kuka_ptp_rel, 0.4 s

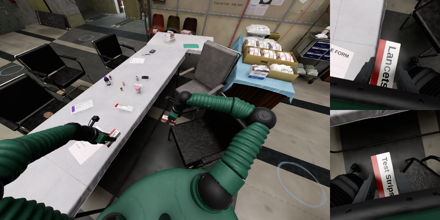R joints 68 66 88 115 113 -60 -4, 496 -198 195, 21 23 -95, 74 -67 0, 40. L joints 35 23 29 117 13 31 -68, 495 193 195, 24 -26 -93, -75 -67 0, 45. Torso joints 627. Base. Camera 105 -27 848, 58 -21 -79, -34 -94 0

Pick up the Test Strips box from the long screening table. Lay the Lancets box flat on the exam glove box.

R: PTP_REL {A1 -0.10, A2 0.01, A3 -0.05, A4 -0.08, A5 -0.01, A6 -0.02, A7 0.00}
R: GRIP(30.9)
L: PTP_REL {A1 -0.03, A2 0.09, A3 -0.04, A4 -0.09, A5 -0.04, A6 0.03, A7 0.02}
L: GRIP(36.6)
SET_base({forward -8.0, left 0.3, turn_left -1.32})
